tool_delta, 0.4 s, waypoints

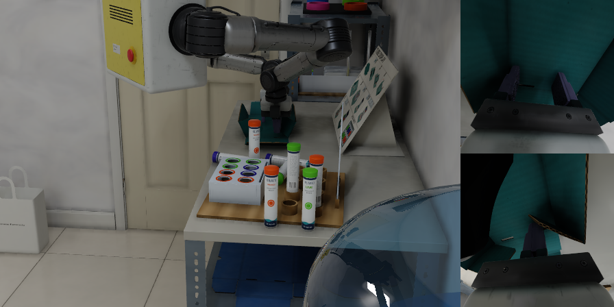R 153 633 2021, 7 99 14, 98 -4 -19, 0. L 151 651 2184, -1 99 -13, -100 0 7, 59. Base. Camera 1528, 0 34 94, 100 0 0

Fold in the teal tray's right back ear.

R518517519499500487500 L499503514500501500501 B500500500
